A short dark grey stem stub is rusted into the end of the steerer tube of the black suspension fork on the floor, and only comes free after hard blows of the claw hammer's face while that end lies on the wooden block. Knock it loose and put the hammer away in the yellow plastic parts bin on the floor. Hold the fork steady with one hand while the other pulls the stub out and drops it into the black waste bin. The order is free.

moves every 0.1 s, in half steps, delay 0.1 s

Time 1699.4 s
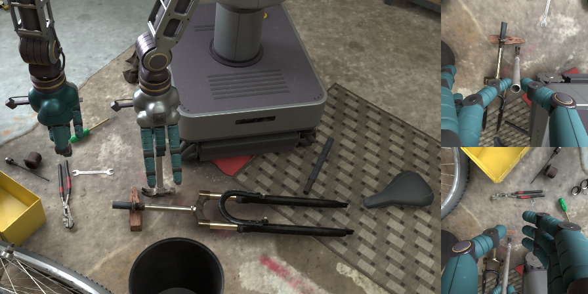C550 R406776481500600501479499598036t500466732i537530735m500531735r463531735e415578497 L474778487500600500479500598017t500527732i537358723m500482735r463356723e522594513

Lt500502500m500499500
Lt500502500m500498500
Lt500505499i500497498m500494499r500496497
Lt500505499i500491493m500492499r500488492
Lt500504500i500488490r500485489
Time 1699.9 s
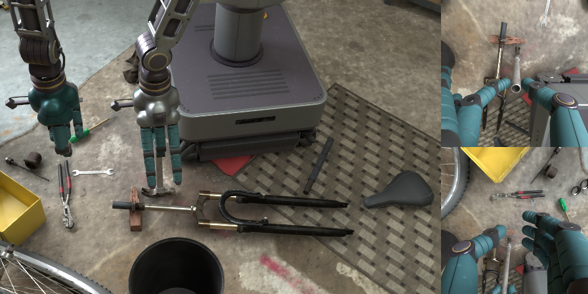C550 R406776481500600501479499598036t500466732i537530735m500531735r463531735e415578497 L474778487500600500479500598026t500531732i537351719m500477735r463354721e522594513

Lt500501500i500489490m500497500r500486489
Li500492493r500491492
L499496502i500495496r500495495
L497496501t500498500i500496497m500502500r500496496
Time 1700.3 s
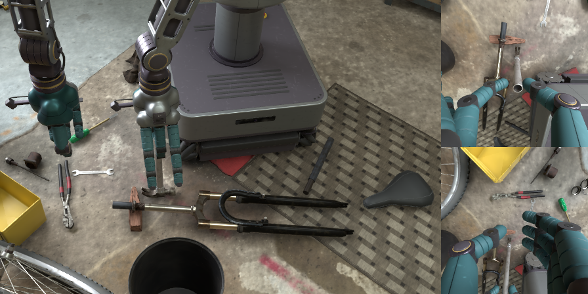C550 R406776481500600501479499598036t500466732i537530735m500531735r463531735e415578497 L474778487500600500479500598033t500534732i537338708m500473734r463339709e522594513

Lt500496500m500504500
Lt500496500m500504500
Lt500496500m500504500
Lt500496500m500504500
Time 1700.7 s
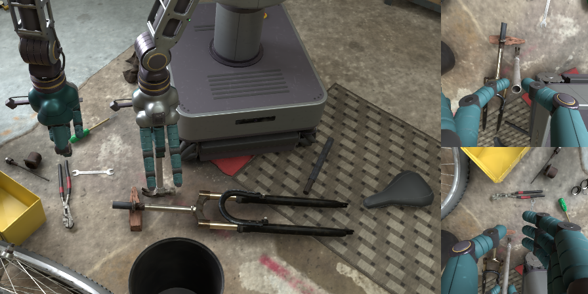C550 R406776481500600501479499598036t500466732i537530735m500531735r463531735e415578497 L473778487500600500479500598026t500531732i537335706m500476734r463336706e522594514

Lt500496500m500504500
Lt500496500m500504500
Lt500501500m500500501
Lt500495498i500504504m500510496r500504503
Lt500488495i500510508m500520491r500509508
Lt500481493i500510508m500528487r500510508
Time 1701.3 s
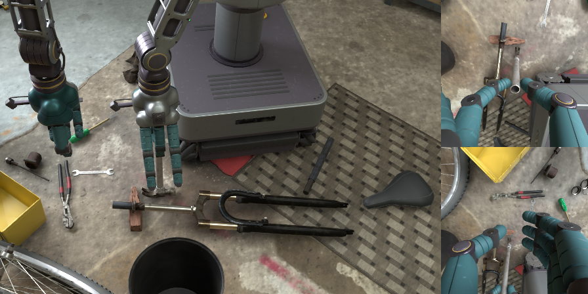C550 R406776481500600501479499598036t500466732i537530735m500531735r463531735e415578497 L473778487500600500479500598020t500528732i537336707m500480735r463337707e522594514

Li500510508m500526488r500510508
Li500510507r500510508
Li500510507r500510507
Li500511507r500511507
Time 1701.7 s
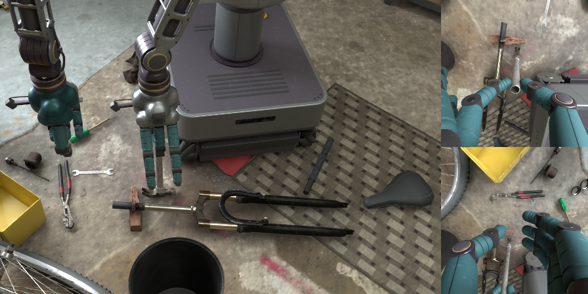C550 R406776481500600501479499598036t500466732i537530735m500531735r463531735e415578497 L473778487500600500479500598016t500526731i537348717m500481733r463348717e522594514

Li500511507r500511507
L507494503i500511506r500511506
L519492506499500502500i500511506r500511506
L534490507498500504500i500511506r500511506
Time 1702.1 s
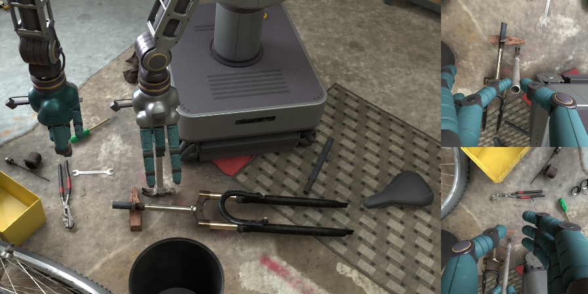C550 R406776481500600501479499598036t500466732i537530735m500531735r463531735e415578497 L473778487500600500479500598016t500526731i537362725m500481733r463362725e522594513

L548490509498500506500i500510505r500510505
L561492514500500506500e516468483
L571492516500500506500
L577498518500500506500
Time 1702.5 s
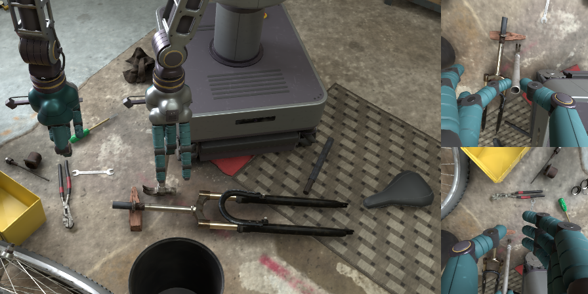C550 R406776481500600501479499598036t500466732i537530735m500531735r463531735e415578498 L482777489496600499479500598016t500526731i537374732m500481733r463374732e523587510

L577502517500500506500
L577506517500500506500
L577510517500500506500
L577516518500500504500
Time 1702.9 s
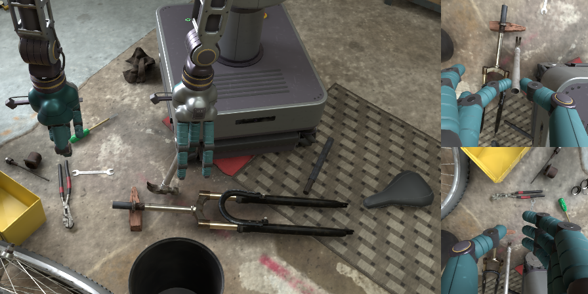C550 R406776481500600501479499598036t500466732i537530735m500531735r463531735e414579498 L497778492490599497480500598016t500526731i537375732m500481733r463375732e526582508

L577520518500500504500
L573524517500500504500e525528493
L572530519498500506500e532534491
L569532517498500506500e536540491
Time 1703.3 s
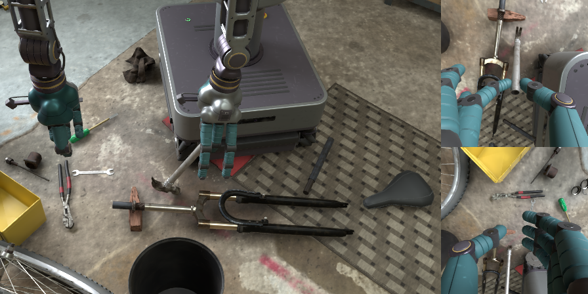C550 R406776481500600501479499598036t500466732i537530735m500531735r463531735e414579498 L512782495484599497480499598016t500526731i537375732m500482733r463375732e530585506

L569538517498500506500
L564540513498500506500
L561542514497498507500
L557546513498498506500e551558497
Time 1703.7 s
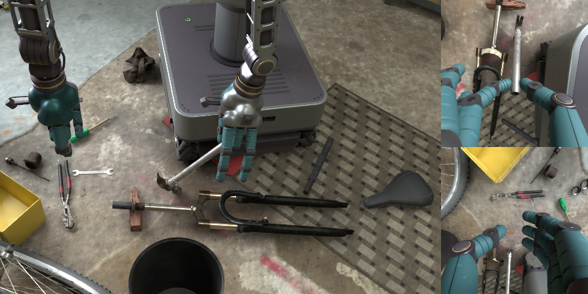C550 R406776481500600501479499598036t500466732i537530735m500531735r463531735e414579498 L526789498479598496480500598016t500526731i537375732m500482733r463375732e537593505

L556550510498498506500e556562499
L549548512
L539542510
L527532507
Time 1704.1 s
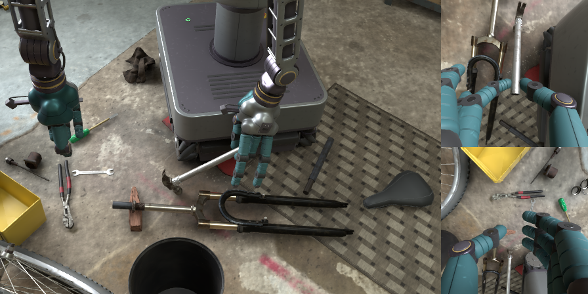C550 R406776481500600501479499598036t500466732i537530735m500531735r463531735e414579498 L537799500474597495480499598015t500526731i537375732m500482733r463375732e549604504

L518522503
L510512502
L504504500
hold
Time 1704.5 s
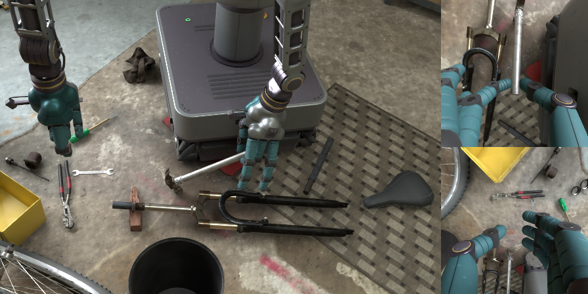C550 R406776481500600501479499598036t500466732i537530735m500531735r463531735e414579498 L542805502474597495479499598015t500526731i537375732m500482733r463375732e552610505

hold
hold
R523502503502500496500t500498500i500502500m500502500r500502500
R547510502503500493500
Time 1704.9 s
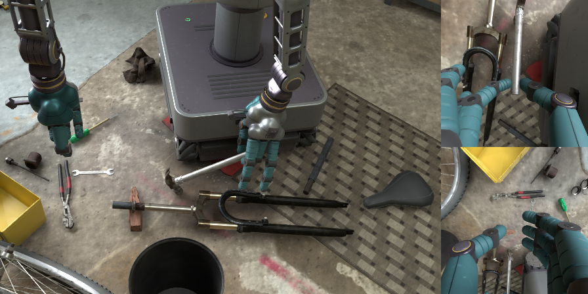C550 R406776481500600501479499598036t500466732i537530735m500531735r463531735e414579498 L542805501475597495479500598015t500526731i537375732m500482733r463375732e551610506

R573520502505502487500i500502500e479536526
R586524501507502483500
R594528504508502481500
R597526501506500481500
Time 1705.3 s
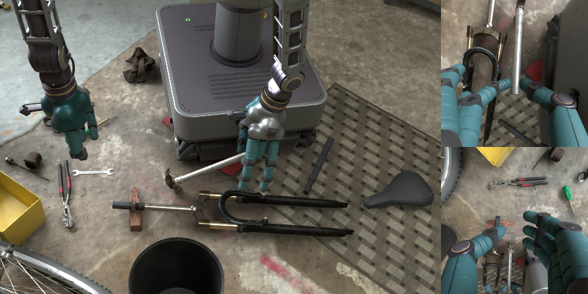C550 R419780482508600505480496598040t500464732i537532735m500533735r463533735e412584501 L542805502475597495479500598015t500526731i537375732m500482733r463375732e551610506

R600528504506500481500
R599528502506502481500
R600530504506502481500
R601528502506502481500e510572523
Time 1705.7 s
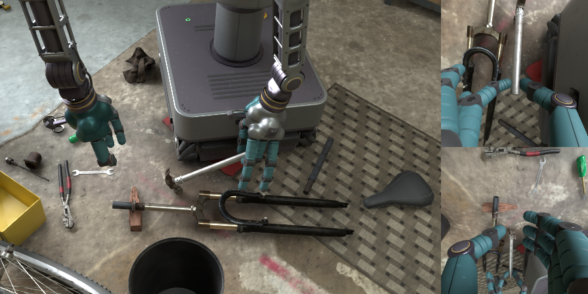C550 R439786482520597511480493598040t500464732i537532735m500533735r463533735e411595505 L542805501475597495479500598015t500526731i537375732m500482733r463375732e551610506

R600528504506502479500e513574527
R601530502506502481500e511582537
R597532505506502481500e515586538
R597534507503504482500
